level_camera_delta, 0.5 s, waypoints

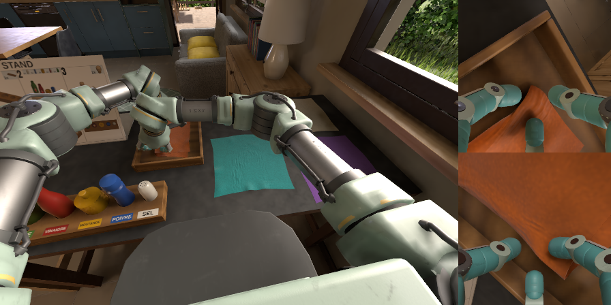R -262 433 422, -35 86 38, 2 41 -91, 30, tips 0 -23 147, 20 12 147, -20 11 146. L -295 436 620, -17 84 52, -8 -54 84, 30, tips 0 23 146, 20 -11 147, -20 -12 147. Base. Head -10 48. Camera 471, 0 75 66, 100 0 0

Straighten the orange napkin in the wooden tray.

R500472499500500500499t500500500i500500500m500500500 L500472500500500500501t500501500i501499500m499499500 B500500500 E500500
